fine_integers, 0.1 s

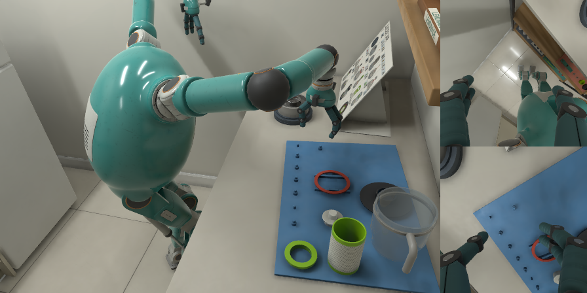R 456 -365 116, 0 0 -100, 48 -88 -1, 85, tips 0 -52 145, 12 50 147, -12 51 146. L 287 236 278, 0 0 -100, 0 -100 0, 126, tips 0 75 145, 12 -74 147, -12 -74 147. Base. Camera -142 -1112 767, 27 75 -60, 91 -40 -9
45650,-36539,11603,-30393,-7758,56,8507,0,-5167,14548,1152,5027,14678,-1151,5073,14634,28704,23621,27790,31398,10,5,12610,0,7514,14544,1151,-7405,14655,-1152,-7405,14655,0,0,0

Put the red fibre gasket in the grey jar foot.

44232,-41497,10417,-29707,-10176,139,8542,0,-5190,14546,1151,5033,14666,-1152,5049,14665,28718,23627,27777,31406,10,1,12610,0,7514,14544,1151,-7405,14655,-1152,-7405,14655,-15,-9,-1
